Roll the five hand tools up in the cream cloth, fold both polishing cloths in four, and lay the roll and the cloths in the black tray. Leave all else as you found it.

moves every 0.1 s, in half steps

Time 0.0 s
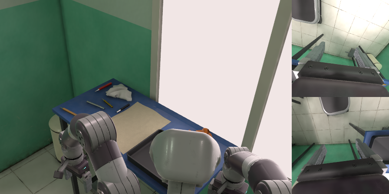C535 R569723405500600500418500557094e571633344 L441741442500600500419500558094e472637400

R502498499 L502498499
R500496497 L502494499
R500488497e500488500 L500486497e500488500
R500476497e500476500 L500474497e498476501
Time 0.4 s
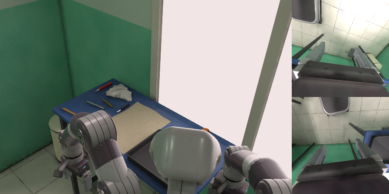C535 R569721405500600500418500557094e571632344 L441739442500600500419500558094e472636400

R502464499e500464503 L500464497e498466501
R502456499e500460500 L502456499e500460500
R500448497e500456497 L502446499e502456496
R500448497e500454497 L500448497e502456496
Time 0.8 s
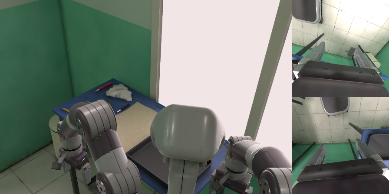C535 R569711405500600500418500557094e571623344 L441728442500600500419500558094e472627399

R502454499e500458500 L500454497e500458500
R502458499e500460500 L502458499e498458501
R502458499e500460500 L502458499e498458501
R500458497e500458500 L502456499e498458501
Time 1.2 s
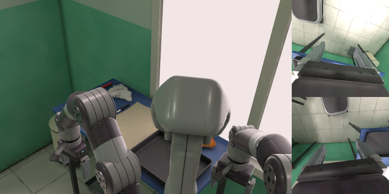C535 R569702405500600500418500557094e571614344 L441719442500600500419500558094e472618399

R500456497e500458500 L500456497e500458500
R502456499e500458500 L500456497e498458501
R502458499e500458500 L500456497e498458501
R500458497e500460500 L502456499e498458501
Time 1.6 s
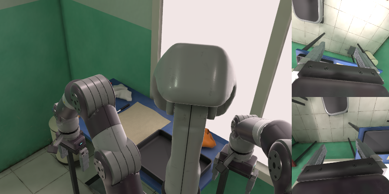C535 R569693405500600500418500557094e571605344 L441710442500600500419500558094e472608399

R500456497e500458500 L502456499e500458500
R502456499e500458500 L502456499e500458500
R502458499e500460500 L500458497e498460501
R500458497e500460500 L500458497e498460501
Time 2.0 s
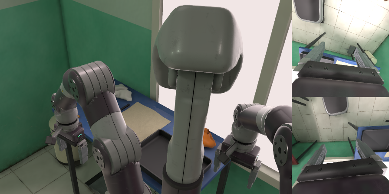C535 R569684405500600500418500557094e571596344 L441702442500600500419500558094e472599399

R500458497e500460500 L502458499e498460501
R502466499e500462503 L502464499e498462504
R502476499e499468506 L500474497e495468507
Re500482503 L500486497
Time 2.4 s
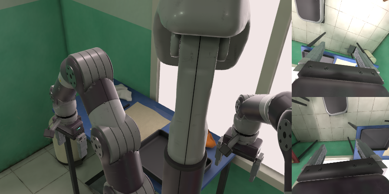C535 R569677405500600500418500557094e571587344 L441694442500600500419500558094e472591400

R500496497
hold
hold
hold
hold
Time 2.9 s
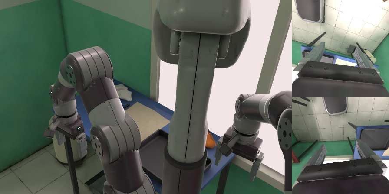C535 R569677405500600500418500557094e571587344 L441694442500600500419500558094e472590400

B500502500
B502506499
B504511499
B505517498
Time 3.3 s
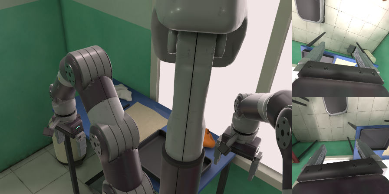C535 R568677406500600500418500557094e569587346 L440694443500600500419500558094e470591402

B506522497
B508527497
R500498500 B509533497
B510538496
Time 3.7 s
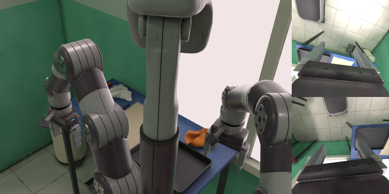C535 R561677415500600500419500558094e562587355 L433694454500600500419500559094e463590412

B512542495
B514545495
B515549494
B515554494
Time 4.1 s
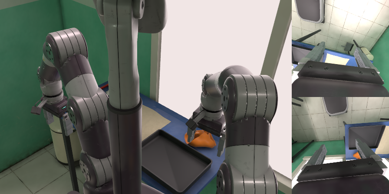C535 R551677429500600500419500559094e550587371 L424694469500600500420500560094e452590429

B516557494
B517560493
B518562493
B519564493
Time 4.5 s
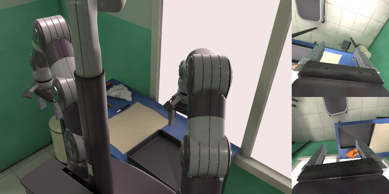C535 R535677452500600500421500561094e533587391 L408694494500600500421500562094e437590451

B520566493
B520568492
B520568492
B520568492
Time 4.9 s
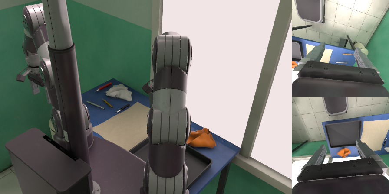C535 R519677476500600500422500563094e516587415 L393694521500600500423500564094e421590477

B520568492
B519568492
B519567493
B519566493
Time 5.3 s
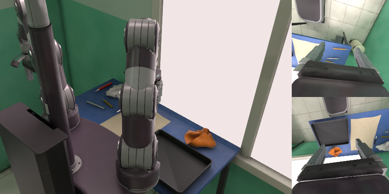C535 R505677497500600500424500565094e499587439 L380694545500600500424500565094e405590504

B519564493
B518562493
B517559493
B516556494
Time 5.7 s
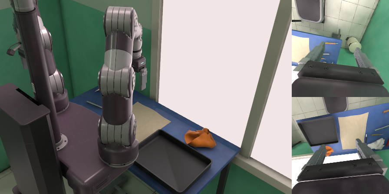C535 R489677522500600500425500566094e483587462 L366694574500600499426500567094e391590528

B516553494
B515549494
B513545495
B511541496
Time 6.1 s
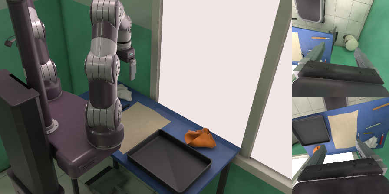C535 R478677541500600500426500568094e472587480 L356694594500600499427500568094e381590548

B510536496
B509531496
B508527497
B506522498
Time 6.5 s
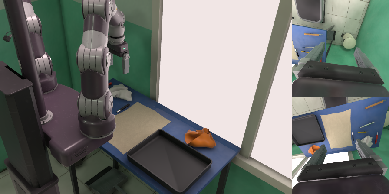C535 R471677553500600500427500568094e464587492 L349694607500600499428500569094e374590561

B505516498
B503510499
B501505500
hold
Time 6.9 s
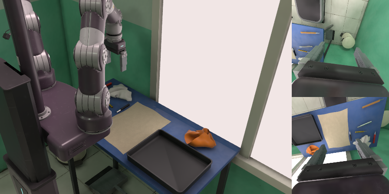C535 R468677557500600500427500569094e461587496 L347694612500600499428500569094e371590566

hold
hold
hold
R506502498500496500500 L505504496500504500500
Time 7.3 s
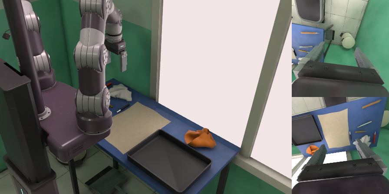C535 R469677557500600500427500569094e461587497 L347694612500600500428500569094e371590566

R517508492500490500497 L515508490500512500495
R529514485500480500500 L528514483500520500500
R541520481500472500497 L536522477500528500496
R547524479500470500500 L542528475500532500500
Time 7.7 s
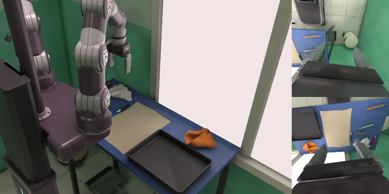C535 R474680554500600500418500558088e463587497 L352698609500600499438501579085e373590566

R547526479500468500497 L542528475500534500496
R547526479500466500500 L542528475500534500500
R547524479502466499500 L543528474502534499496
R547524479502468499500 L543528474502534499500
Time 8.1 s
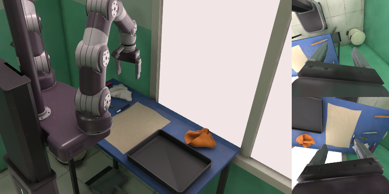C535 R484686551499600500406499535085e467588497 L361705604500600500461500592077e376590566

R548524477499468498495 L543528474500534500496
R548526477499468498500 L543530474500534500500
R548526480502468499497 L543528474500534500495
R547526479502466499500 L543528474500532500500
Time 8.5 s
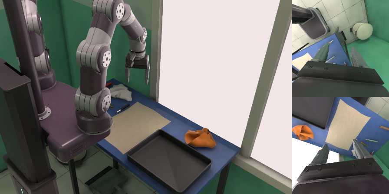C535 R495692546499600500401499512077e472590499 L370712599499600500486500599068e379592568

R547524479499466498497 L543528474500532497496
R547524479499468498500 L543528474500534497500
R547526479502468499500 L542528472500534500496
R547526479502468499500 L542528475500534500500
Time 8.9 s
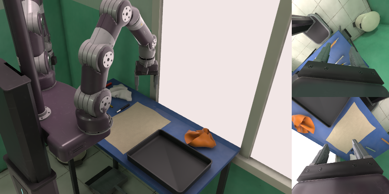C535 R505698542499600500401499486074e478593500 L380718593499600499512501599060e383595572

R547526479499466498495 L543528474502534499496
R547524479499466498500 L543530474502534499500
R547524479502468499497e517506502 L540530474500534500496e527524509
R547524479502468499500 L539530475500534500500
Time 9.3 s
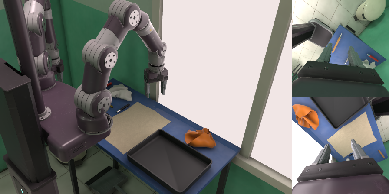C535 R515703538499600500408500462066e485596501 L389725588499600500537501593052e389599576

R547526479499468498497 L539532475502532499497
R547526479499468498500 L537540476502526499500
R547526479500466500500 L533552474500520500497
R545524480502468499500 L527564476500512500500
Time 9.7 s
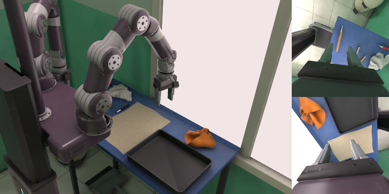C535 R526709534499600500420499440063e493601502 L397734583500600500555500583046e396607580

R542522482500472497497 L521570481
R530516487500478497500 L513556485
R515508490500486500500 L507534489
R508502494500494500500 L501516494
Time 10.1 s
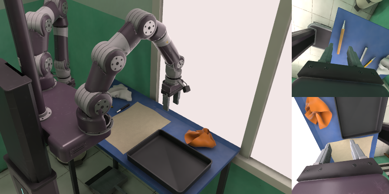C535 R533713531500600500431500428060e498604502 L401746580500600499557501582046e402620587

R502500496
hold
hold
hold
hold
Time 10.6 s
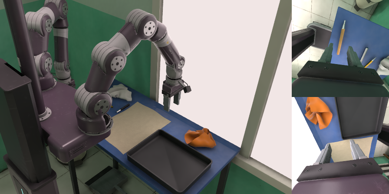C535 R533714531500600500432500427060e499604502 L401747580500600500557500582046e402621587

R498498497
R498496497 L498496497
hold
hold
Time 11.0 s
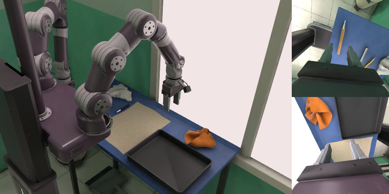C535 R533713531500600500432500427060e498604502 L400747580500600500557500582046e402620587

hold
L502510499500500500497
L502522499
L502536499
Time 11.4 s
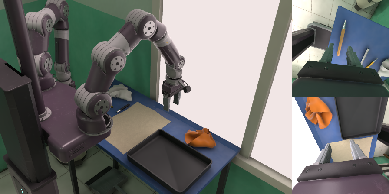C535 R533713531500600500432500427060e498604502 L401750580500600500557500582043e402623589

L502546499500500500493
L499540498
L499526498
L499512498
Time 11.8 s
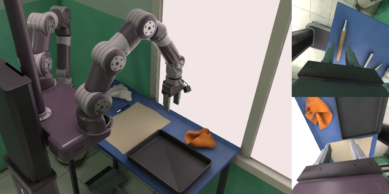C535 R533713531500600500432500427060e498604502 L401758580500600499557501582036e404632592

L500502497
hold
hold
hold
L499500498
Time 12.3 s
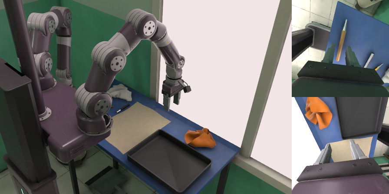C535 R533713531500600500432500427060e498604502 L401758580500600500557500582036e404633592

hold
L499502498
L499504498
L499506498
